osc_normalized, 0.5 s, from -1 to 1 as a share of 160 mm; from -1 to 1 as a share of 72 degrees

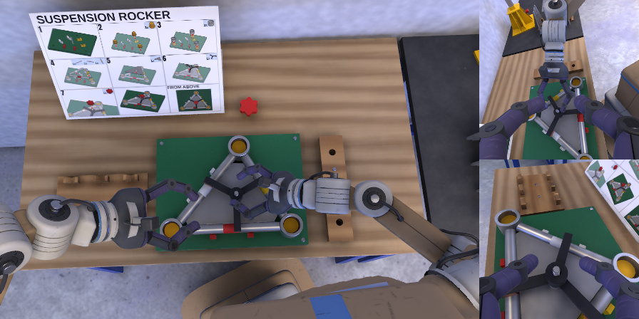R 363 -81 141, 51 61 -61, 77 -64 0, 45, tips 0 -32 146, 0 30 146. L 316 32 383, -15 -76 -63, -89 39 -26, 32, tips 0 25 146, 0 -24 147. Base. Camera 157 18 1159, 25 -12 -96, -44 -90 0

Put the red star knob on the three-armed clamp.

[0.216, -0.428, 0.026, 0.023, -0.032, -0.206, -0.06, 0.000, -0.007, 0.000, 0.000, 0.007, 0.000, 0.001, -0.001, 0.000, 0.000, 0.000, 0.000, 0.49, 0.000, 0.000, 0.000, 0.000, 0.000, 0.000, 0.000, 0.000, 0.000]
